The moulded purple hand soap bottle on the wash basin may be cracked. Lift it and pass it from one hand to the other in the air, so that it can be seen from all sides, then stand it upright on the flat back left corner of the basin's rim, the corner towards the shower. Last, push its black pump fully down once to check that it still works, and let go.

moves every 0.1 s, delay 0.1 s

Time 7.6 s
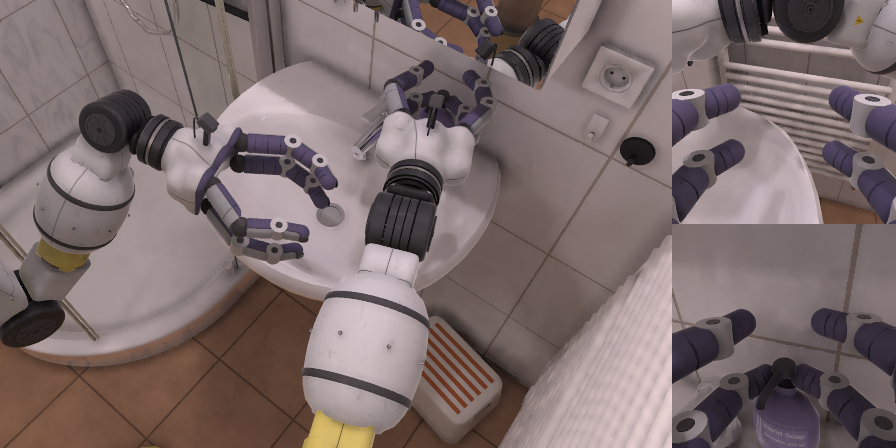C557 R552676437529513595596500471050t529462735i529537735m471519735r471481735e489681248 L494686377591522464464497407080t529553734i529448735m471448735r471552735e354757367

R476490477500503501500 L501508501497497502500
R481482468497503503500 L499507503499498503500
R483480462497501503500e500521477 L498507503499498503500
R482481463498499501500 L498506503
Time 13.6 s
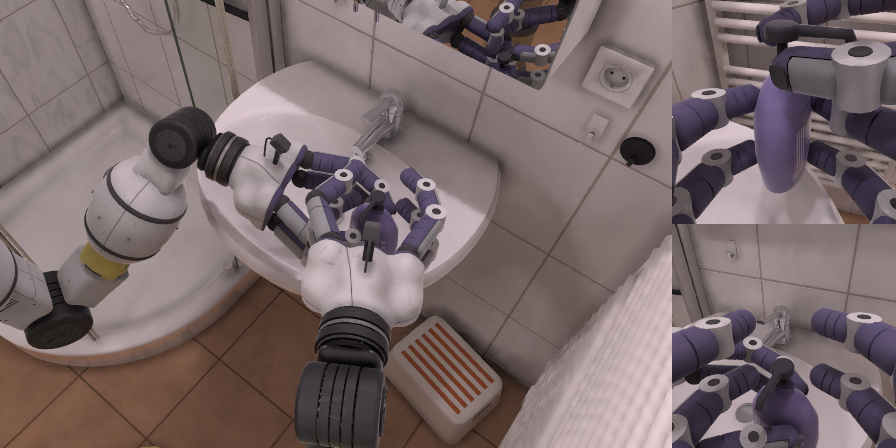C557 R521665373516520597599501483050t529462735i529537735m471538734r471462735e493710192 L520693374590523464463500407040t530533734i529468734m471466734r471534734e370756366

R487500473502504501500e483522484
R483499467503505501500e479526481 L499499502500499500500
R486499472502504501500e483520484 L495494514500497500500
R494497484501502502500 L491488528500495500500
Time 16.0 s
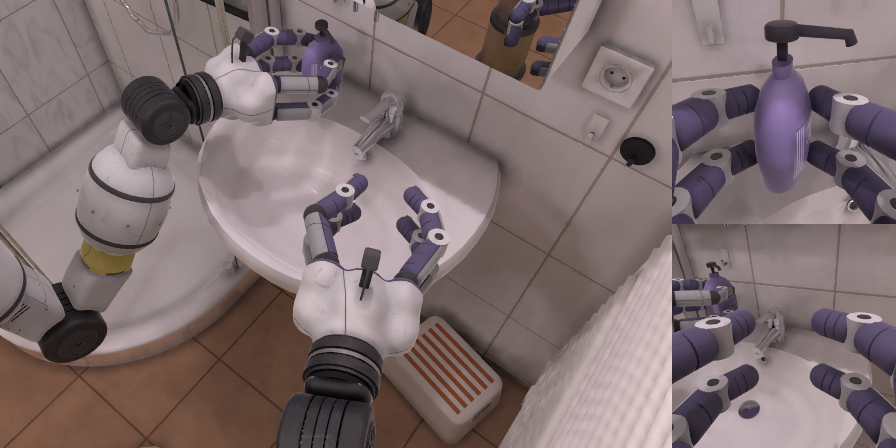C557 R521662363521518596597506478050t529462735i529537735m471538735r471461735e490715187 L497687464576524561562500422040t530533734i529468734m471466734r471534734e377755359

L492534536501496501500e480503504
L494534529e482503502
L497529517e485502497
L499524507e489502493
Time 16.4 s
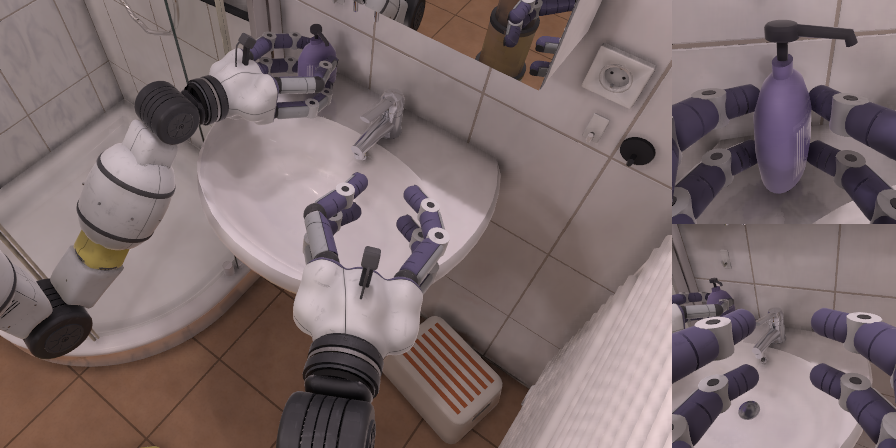C557 R521662364521518596597505478050t529462735i529537735m471538735r471461735e490715187 L494701479573524564565501424040t530533734i529468734m471466734r471534734e369757361

L501518501e493501493
L501513500e496501494
L500507500e499500497
L500503500e500500499
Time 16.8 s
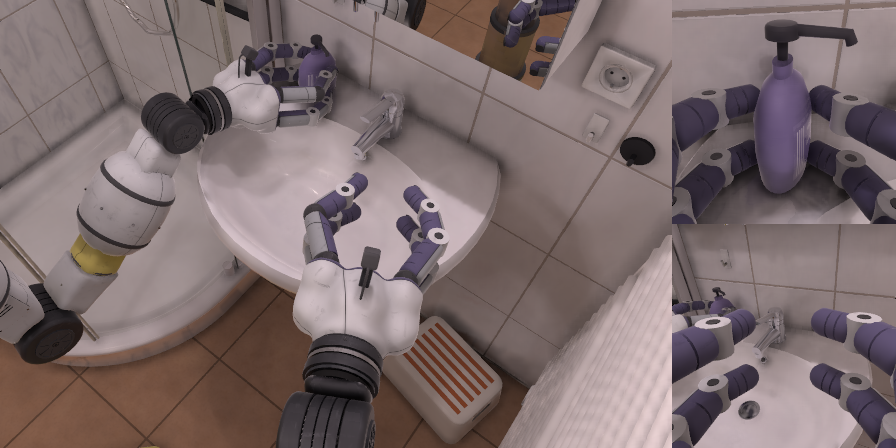C557 R521662364521518596597505478050t529462735i529537735m471538735r471461735e490715187 L494708480573523564566502424040t530533734i529468734m471466734r471534734e365757359

Li500529489r500467487
hold
L500504500499500500500t500484495i500522493m500525492r500474491
Lt500495499i500508498m500509498r500491498
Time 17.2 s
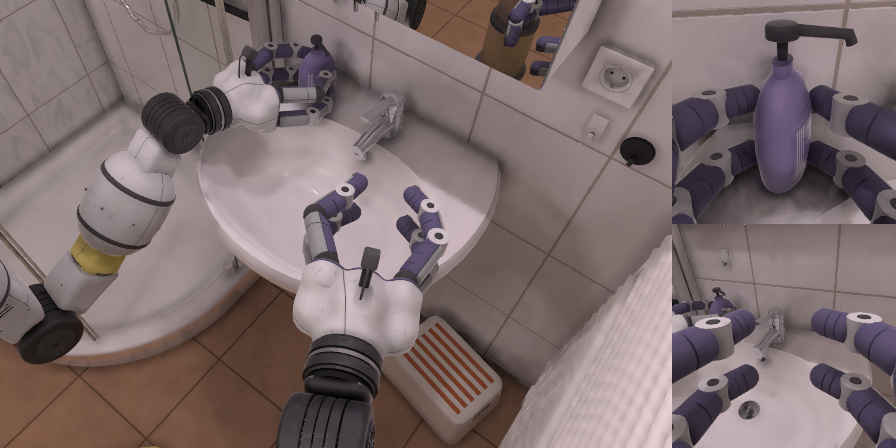C557 R521662364521518596597505478050t529462735i529537735m471538735r471461735e490715187 L494708480573524564566502425041t530533734i529468734m471466734r471534734e365757359

Lt500501500i500499500m500499500r500501500
Lt500503500i500497500m500497500r500503500
Lt500504500i500495500m500495500r500504500
Lt500513500i500486500m500487500r500513500
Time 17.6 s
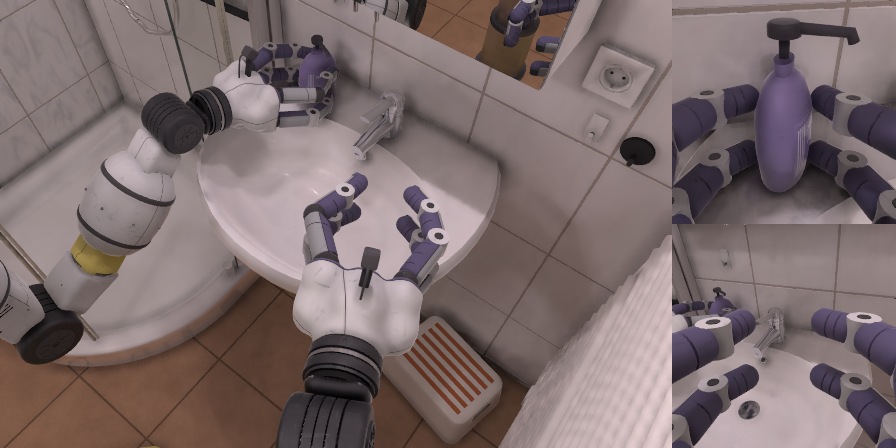C557 R521662364521518596597505478050t529462735i529537735m471538735r471461735e490715187 L494708480573524564566501425046t530537735i529465734m471463734r471537735e365757359

Lm500489500r500511500
Lt500507500i500491500r500507500
Lm500498500
hold
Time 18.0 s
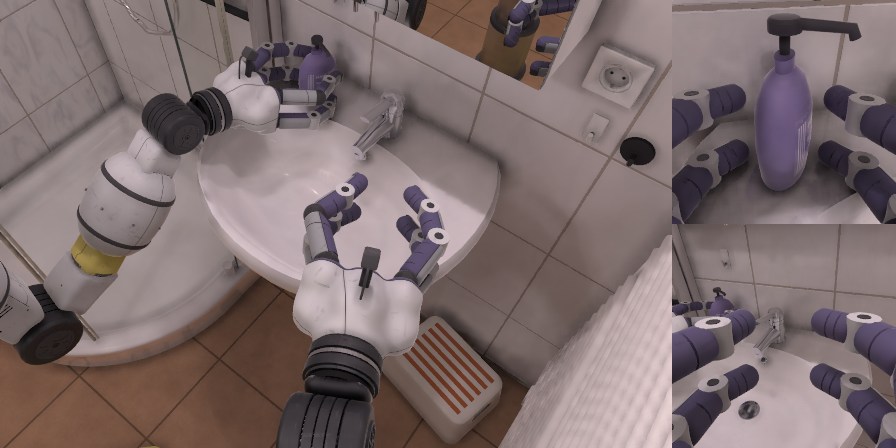C557 R521662364521518596597505478050t529462735i529537735m471538735r471461735e490715187 L494709480573524564566501425071t530548735i529452734m471452734r471548735e365757359

hold
hold
L497495497
L493490494
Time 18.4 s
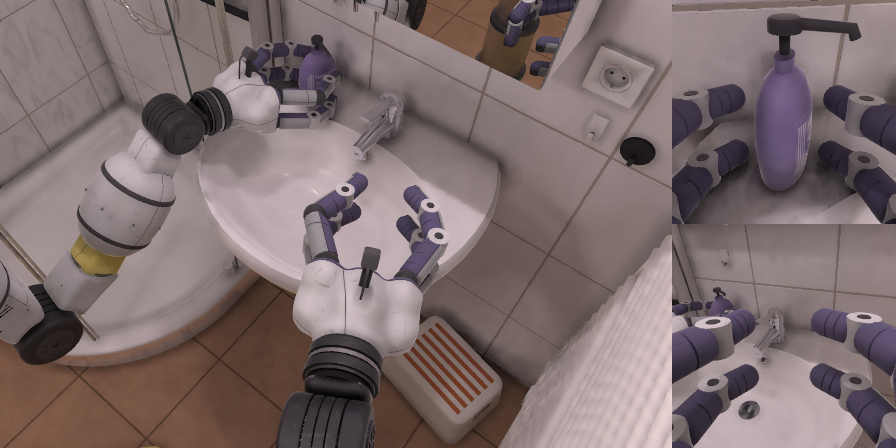C557 R521662364521518596597505478050t529462735i529537735m471538735r471461735e490715187 L494709480573524564566501425071t530548735i529452734m471452734r471548735e365757359

L487483489
L482476485
L481467484e502499503
L484459487500500500500e510498510
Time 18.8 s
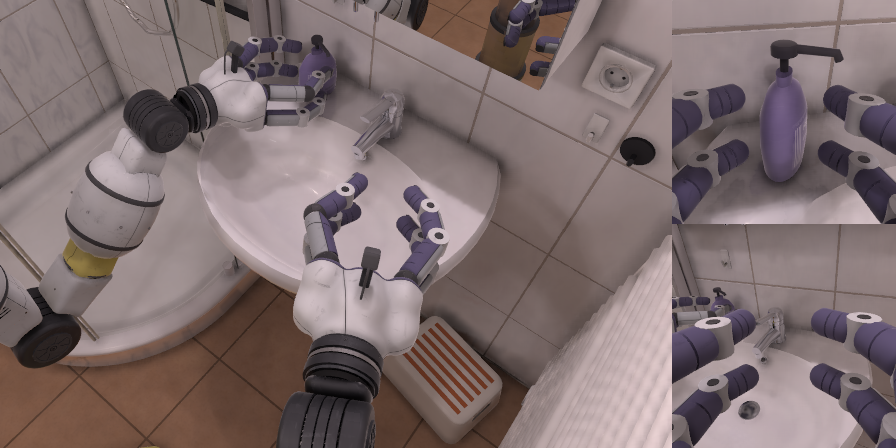C557 R521662364520518596597505478050t529462735i529537735m471538735r471461735e490715187 L488700474573524564566501425071t530548735i529452734m471452734r471548735e364758357

R500500500499500500500 L494454495500499499500e524495519
L504454503501499498500
L508457507501499498500
L507462506501500498500
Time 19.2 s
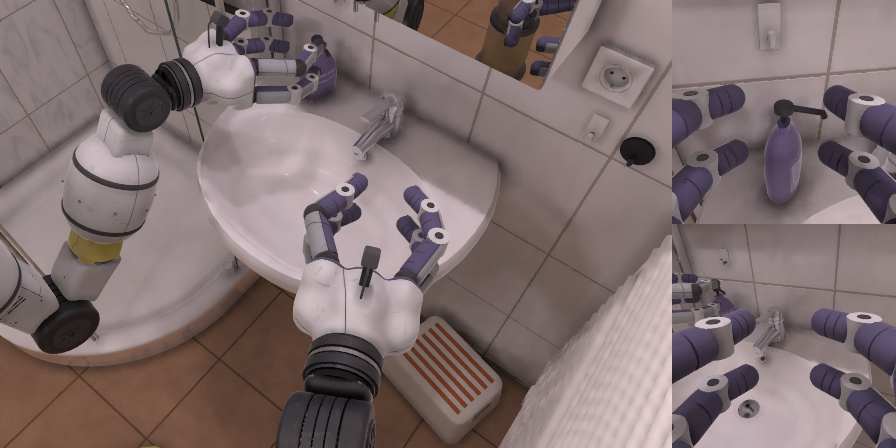C557 R521662364521519596597505478050t529462735i529537735m471538735r471461735e490714187 L486681473573522565566501425071t530548735i529452734m471452734r471548735e372756364

L505471504
L503482503501499499500
hold
L501498500
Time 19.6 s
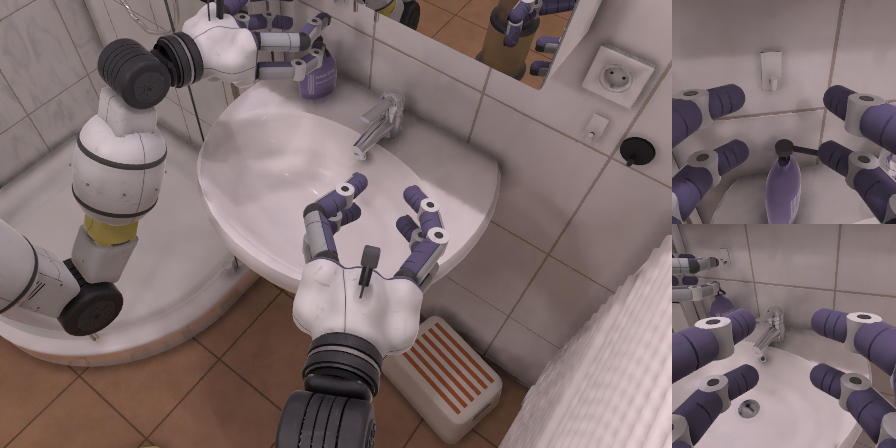C557 R521662364521519596597505478050t529462735i529537735m471538735r471461735e490714187 L488670474573520565567500426071t530548735i529452734m471452734r471548735e383752371

hold
hold
L501500501t500495500i500504500m500505500r500495500
L502500502
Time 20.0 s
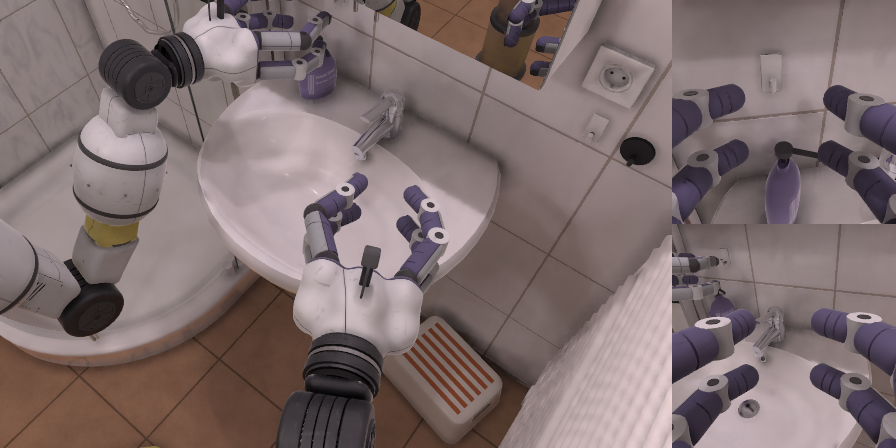C557 R521662364520519596597505478050t529462735i529537735m471538735r471461735e491714187 L488670474573520566567500426071t530548735i529452734m471452734r471548735e383752371

L503501503t500495500i500504500m500505500r500495500e499500505
L504501504t500495500i500504500m500505500r500495500
L505502505t500495500i500504500m500504500r500495500
L507502506t500495500i500504500m500504500r500495500
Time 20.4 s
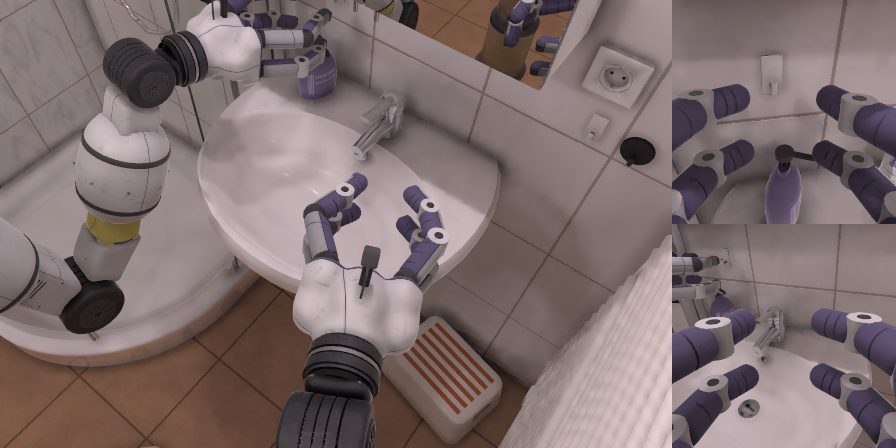C557 R521662364521519596597505478050t529462735i529537735m471538735r471461735e491715187 L490670476573520566567500426058t530540735i529457734m471459734r471541735e384752372

L507502506t500495500i500504500m500504500r500495500
L507502507t500495500i500504500m500504500r500495500
L506502505t500495500i500504500m500504500r500495500
L505502504t500495500i500504500m500504500r500495500
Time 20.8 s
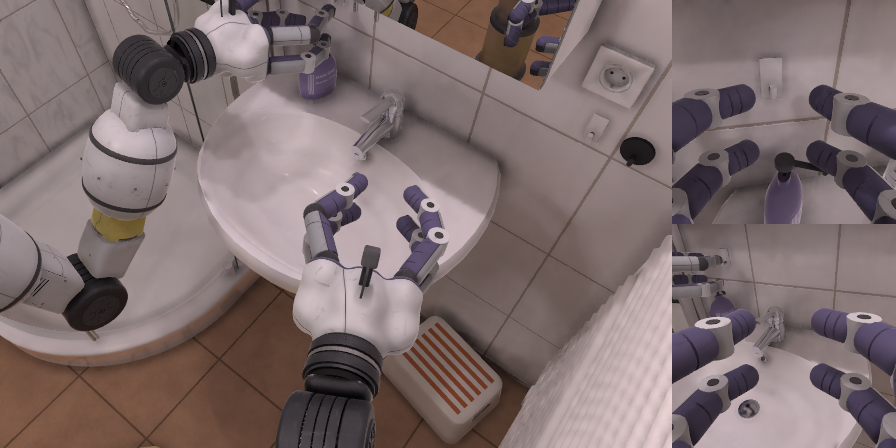C557 R521662364521519596597505478050t529462735i529537735m471538735r471461735e491714187 L492671478573520566567500426048t530535735i529461734m471463734r471536735e385751374

L503501503t500495500i500504500m500504500r500495500
L502500503t500495500i500504501m500504500r500495500
Lt500495500i500504501m500504500r500495500
Lt500495500i500504500m500504500r500495500
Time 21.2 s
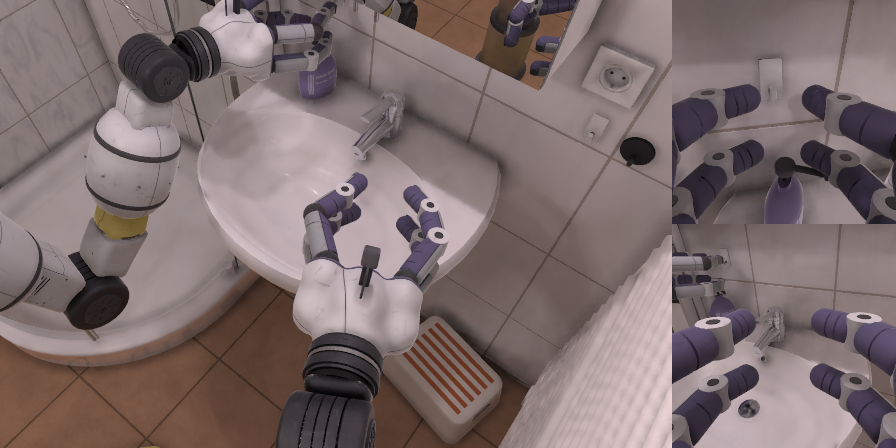C557 R521662364521519596597505478050t529462735i529537735m471538735r471461735e491714187 L494672480573520566567500426036t530527735i529467735m471468734r471529735e386751374

Lt500495500i500505500m500504500r500495500
Lt500495500i500505500m500504500r500495500
Lt500495500i500505500m500504500r500495500
Lt500495500i500505500m500504500r500495500
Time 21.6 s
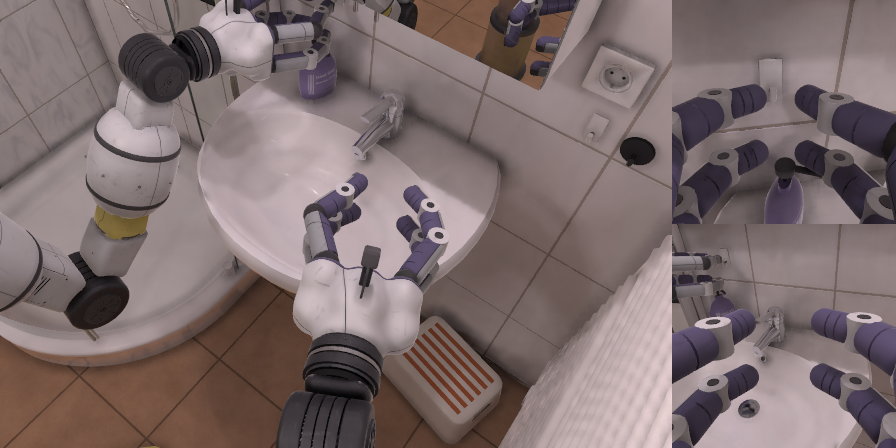C557 R521662364520519596597505478050t529462735i529537735m471538735r471461735e491714187 L494672480573520566567500426025t530522734i529471735m471472734r471524735e386751374

Lt500495500i500505500m500504500r500495500
Lt500495500i500505500m500504500r500495500
Lt500495500i500505500m500504500r500495500
Lt500495500i500505500m500504500r500495500
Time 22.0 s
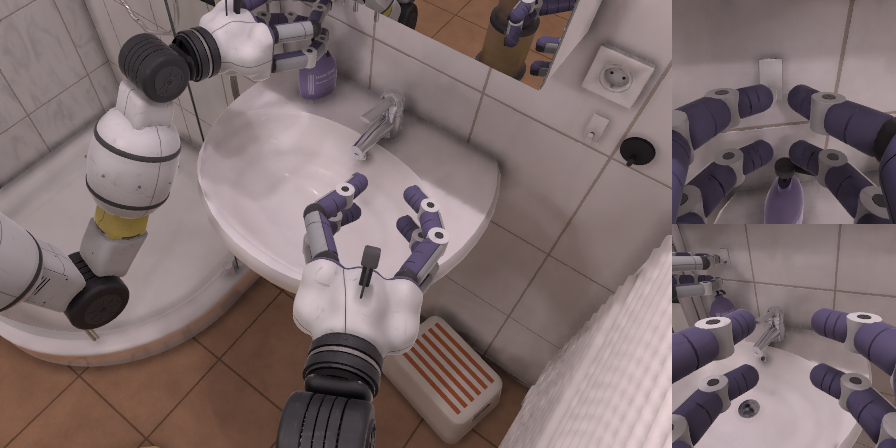C557 R521662364520519596597505478050t529462735i529537735m471538735r471461735e491714187 L494672480573520566567500426011t530514734i529478735m471478734r471517735e386751374

Lt500495500i500505500m500504500r500495500
Li500505500m500504500r500495500
Li500505500m500504500r500495500
Li500505500m500504500
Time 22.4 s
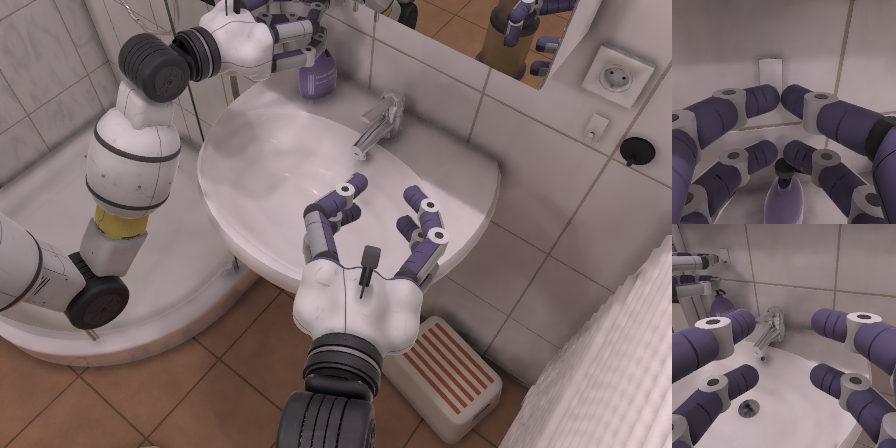C557 R521662364520519596597505478050t529462735i529537735m471538735r471461735e491714187 L494672480573520566567500426000t530509734i529484735m471482734r471511735e386751374

L500502500i500506500m500504500
L500505500i500506500m500504501
L500508500i500505499m500505500
L500509500m500506500
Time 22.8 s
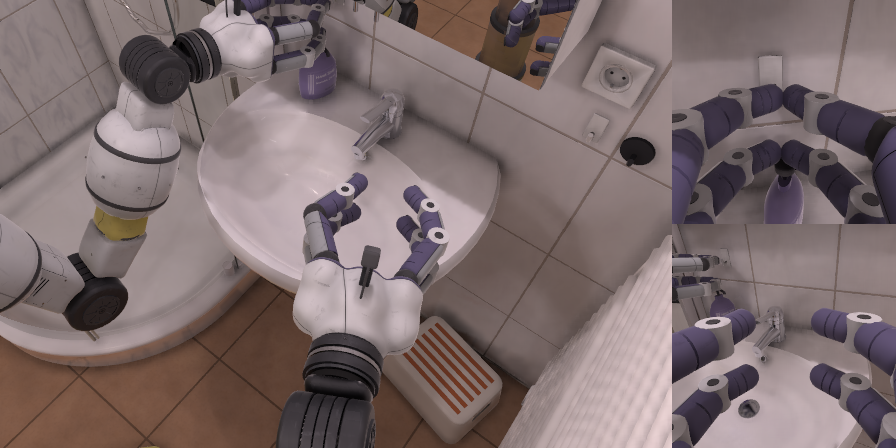C557 R521662364520519596597505478050t529462735i529537735m471538735r471461735e491714187 L494673480573520566567500426000t530510735i529487736m471486735r471509735e385751374

L500510500t500496498i500506497m500503498r500496498
L500511500m500503498
L501513500
L500514500i500507498m500504498r500495498
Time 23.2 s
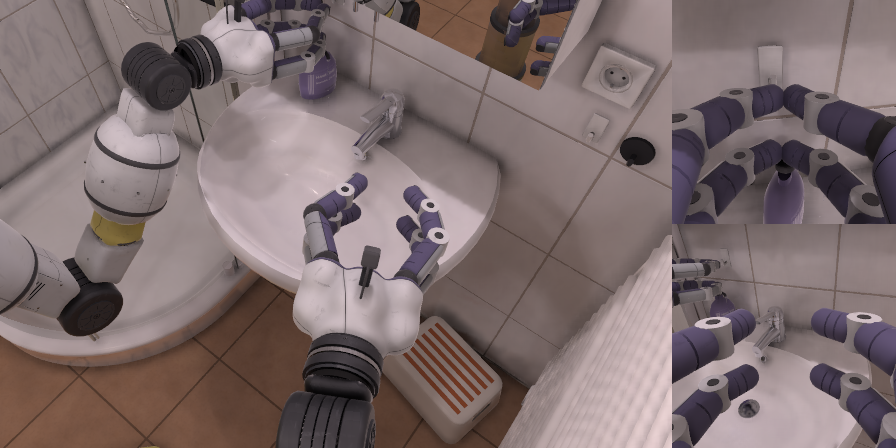C557 R521662363520519596597505478050t529462735i529537735m471538735r471461735e491714187 L494676480573519566567500426000t530510735i529488735m471487735r471509735e383752371

L500513500i500506498
hold
Lt500497498
hold
